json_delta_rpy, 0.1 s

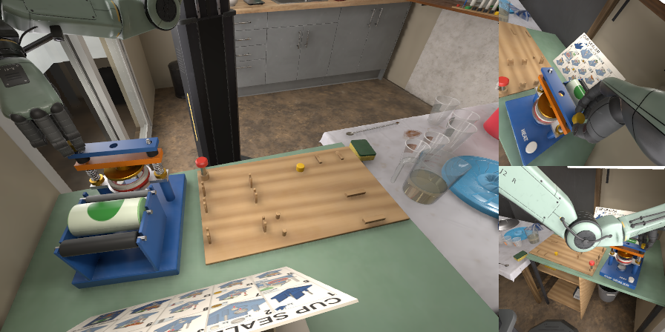R 310 -580 1032, -1 -1 -100, 100 2 -1, 21, tips 20 36 149, 31 77 150, 8 75 150, -13 48 80. Camera 851 -519 1328, -57 44 -69, 62 79 -1

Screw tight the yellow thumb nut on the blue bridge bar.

{"arm": {"rotation": {"roll": 0.0, "pitch": 0.0, "yaw": 3.0}, "grip": 0.16, "index": {"index_x": 0.0, "index_y": 1.5, "index_z": 0.1}}}
